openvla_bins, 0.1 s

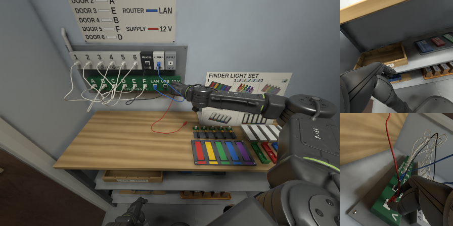R 29 -135 611, 2 -47 88, -100 -1 1, 2, tips 14 28 104, 14 48 105, 5 38 53, -8 36 47, -18 35 43. L -103 442 506, 39 76 53, 28 45 -85, 81, tips 13 10 103, 18 -89 104, 3 -90 105, -11 -90 102, -24 -88 86. Base. Head -24 40. Camera 1325, 0 -77 -64

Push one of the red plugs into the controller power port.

129 128 129 128 128 128 0 129 130 126 129 126 126 128 128 128 128 128 128 128 128 128 128 128 128 128 128 128 255 128 128 128 128 128 128 128 128 128 128 128 128 128 128 128 128 128 128 128 128
